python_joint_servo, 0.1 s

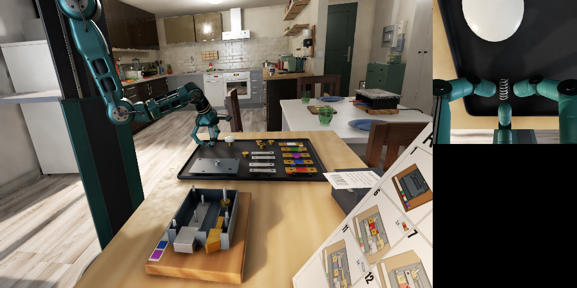R joints -72 3 102 22 -74 147, 151 364 808, -3 -2 -100, 27 -96 2, 28, tips 0 -22 137, 19 11 137, -20 11 136. Torso joints 706. Base. Camera 1003 -149 1154, -79 52 -33, 57 82 -7
arm.servo_j([-1.263, 0.060, 1.786, 0.391, -1.284, 2.569])
arm.gripper.move(0.028)
arm.move_thumb(0.000, -0.022, 0.137)
arm.move_index(0.019, 0.011, 0.137)
arm.move_middle(-0.020, 0.011, 0.136)
torso.move(0.706)
base.move(0.000, 0.000, 0.000)

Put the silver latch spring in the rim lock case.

arm.servo_j([-1.262, 0.059, 1.787, 0.392, -1.284, 2.569])
arm.gripper.move(0.025)
arm.move_thumb(0.000, -0.020, 0.137)
arm.move_index(0.016, 0.010, 0.137)
arm.move_middle(-0.018, 0.010, 0.136)
